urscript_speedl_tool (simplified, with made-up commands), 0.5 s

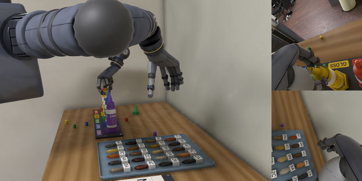R 69 158 855, 0 100 0, 57 0 82, 96, tips 15 -12 123, 21 106 124, 4 106 125, -13 107 122, -28 104 102. L -165 262 1434, 0 100 -1, 83 1 55, 22, tips 20 -28 124, 24 -66 126, 5 -63 124, -10 -43 56, -22 -42 51. Base. Camera 395, -1 18 98, 100 5 0

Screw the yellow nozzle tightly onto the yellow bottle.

right: speedl(in_tool([0.000, 0.000, 0.000, 0.00, 0.00, 0.00]), a=5)
right: rq_move(0)
right: set_thumb([0.000, 0.000, 0.000])
right: set_index([0.000, 0.000, 0.000])
right: set_middle([0.000, 0.000, 0.000])
right: set_ring([0.000, 0.000, 0.000])
right: set_little([0.000, 0.000, 0.000])
left: speedl(in_tool([0.001, 0.000, -0.001, 0.00, 0.01, 0.00]), a=5)
left: rq_move(179)
left: set_thumb([0.013, 0.048, 0.012])
left: set_index([0.004, -0.033, 0.007])
left: set_middle([-0.002, -0.020, 0.005])
left: set_ring([0.000, 0.000, 0.000])
left: set_little([0.000, 0.000, 0.000])
set_base([0.000, 0.000, 0.000])
